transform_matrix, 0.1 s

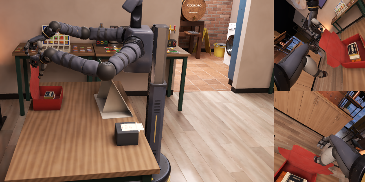R 686 57 329, 16 15 -97, 98 8 17, 38, tips 15 21 124, 24 73 125, 6 74 125, -10 40 66, -22 39 60. L 615 255 285, 38 -26 -89, -45 79 -42, 80, tips 15 1 124, 23 -94 126, 7 -94 126, -10 -40 66, -22 -39 60. Base. Camera 198 1906 790, -9 -93 -35, -100 7 5
right matrix: -0.109 0.981 0.160 0.686 0.985 0.084 0.154 0.057 0.137 0.175 -0.975 0.329; gripper: 0.038; thumb: 0.015 0.021 0.124; index: 0.024 0.073 0.125; middle: 0.006 0.074 0.125; ring: -0.010 0.040 0.066; little: -0.022 0.039 0.060
left matrix: -0.807 -0.455 0.377 0.615 -0.563 0.786 -0.257 0.255 -0.179 -0.419 -0.890 0.285; gripper: 0.080; thumb: 0.015 0.001 0.124; index: 0.023 -0.094 0.126; middle: 0.007 -0.094 0.126; ring: -0.010 -0.040 0.066; little: -0.022 -0.039 0.060
base: 0.000 0.000 0.000

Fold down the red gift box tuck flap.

right matrix: -0.108 0.980 0.166 0.687 0.984 0.082 0.156 0.055 0.139 0.180 -0.974 0.328; ring: -0.011 0.040 0.066; little: -0.021 0.039 0.060
left matrix: -0.809 -0.448 0.380 0.615 -0.559 0.786 -0.263 0.253 -0.181 -0.425 -0.887 0.285; middle: 0.006 -0.094 0.126; ring: -0.010 -0.040 0.065; little: -0.021 -0.039 0.060
